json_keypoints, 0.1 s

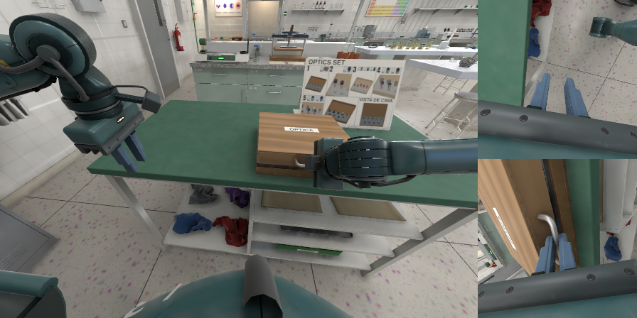R 468 -166 873, 70 -1 -71, -71 -1 -70, 8. L 353 258 954, 9 1 -100, -100 2 -9, 24. Base. Head 6 40. Camera 114 9 1182, 76 7 -64, 10 -100 0
{"right": {"points": [383.6, -165.3, 958.2, 478.0, -165.9, 882.9, 458.3, -166.1, 863.2]}, "left": {"points": [342.3, 256.8, 1073.1, 330.6, 258.7, 951.7, 374.5, 257.8, 955.4]}, "base": [0.0, 0.0, 0.000], "head": [0.098, 0.700]}

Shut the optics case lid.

{"right": {"points": [381.9, -165.8, 957.0, 476.0, -167.0, 881.2, 456.7, -167.3, 862.2]}, "left": {"points": [342.0, 256.5, 1073.3, 330.4, 258.4, 951.9, 374.2, 257.5, 955.6]}, "base": [0.1, 0.0, 0.000]}
